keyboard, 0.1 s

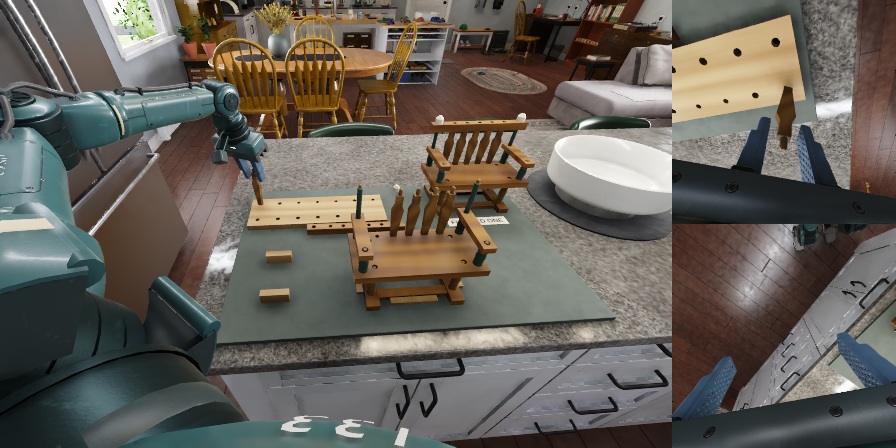R 450 94 -30, 0 100 0, -81 0 59, 110. L -207 380 631, 10 97 24, -92 0 39, 30. Base. Head 36 41. Camera 502, 0 65 76, 100 0 0

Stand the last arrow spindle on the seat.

L> x30
